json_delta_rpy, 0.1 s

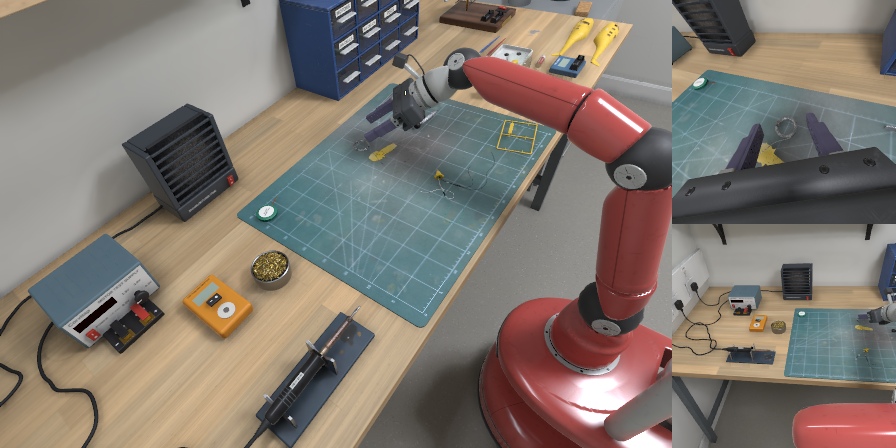R 642 35 57, 69 44 -57, 54 -84 0, 60. Camera 193 639 587, 47 -46 -75, -78 -62 -11

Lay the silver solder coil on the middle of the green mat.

{"arm": {"position": {"x": 3.9, "y": 3.5, "z": -8.2}, "rotation": {"roll": 0.0, "pitch": 0.0, "yaw": 0.2}}}
